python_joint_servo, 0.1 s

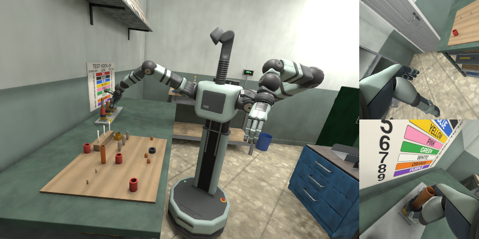R joints 126 36 -57 81 4 -18 86, 271 -764 64, 25 -22 -94, -70 -72 -1, 29, tips 13 18 105, 20 60 105, 5 60 105, -8 36 47. L joints 151 49 50 110 65 -8 -33, 504 266 243, 0 0 -100, -100 0 0, 81, tips 13 10 103, 18 -89 104, 3 -89 105, -11 -90 102. Torso joints 706. Base. Camera 1087 291 455, -83 -44 -34, -50 86 11
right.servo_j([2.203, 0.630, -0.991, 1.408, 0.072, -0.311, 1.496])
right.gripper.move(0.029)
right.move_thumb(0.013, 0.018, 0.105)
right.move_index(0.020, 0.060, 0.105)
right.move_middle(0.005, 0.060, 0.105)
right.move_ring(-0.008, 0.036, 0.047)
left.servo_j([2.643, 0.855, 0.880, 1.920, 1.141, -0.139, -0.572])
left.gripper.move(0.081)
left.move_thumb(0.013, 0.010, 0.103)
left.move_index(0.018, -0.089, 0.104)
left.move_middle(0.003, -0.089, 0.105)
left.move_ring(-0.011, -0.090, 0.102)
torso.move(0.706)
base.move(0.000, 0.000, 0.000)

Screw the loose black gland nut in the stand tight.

right.servo_j([2.206, 0.628, -0.998, 1.419, 0.062, -0.294, 1.479])
right.gripper.move(0.015)
right.move_thumb(0.013, 0.020, 0.104)
right.move_index(0.020, 0.059, 0.105)
right.move_ring(-0.008, 0.035, 0.048)
left.servo_j([2.643, 0.855, 0.880, 1.919, 1.141, -0.139, -0.572])
